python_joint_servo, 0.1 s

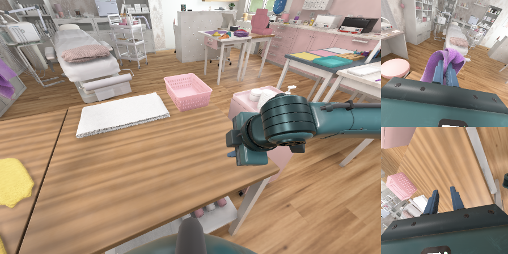R joints 94 47 -88 137 64 -84 0, 399 -113 967, 51 13 -85, -86 0 -52, 28. L joints 132 68 -111 70 50 -52 -133, 592 646 1273, 78 58 -24, 60 -80 2, 8. Torso joints 344. Base. Head 0 40. Camera 114 0 1281, 77 0 -64, 0 -100 0
right.servo_j([1.644, 0.815, -1.543, 2.396, 1.121, -1.460, -0.001])
right.gripper.move(0.028)
left.servo_j([2.312, 1.182, -1.938, 1.216, 0.867, -0.907, -2.329])
left.gripper.move(0.008)
torso.move(0.344)
base.move(0.000, 0.000, 0.000)
head.move(0.002, 0.700)

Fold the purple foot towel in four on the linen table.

left.servo_j([2.313, 1.183, -1.937, 1.217, 0.866, -0.906, -2.329])
left.gripper.move(0.006)
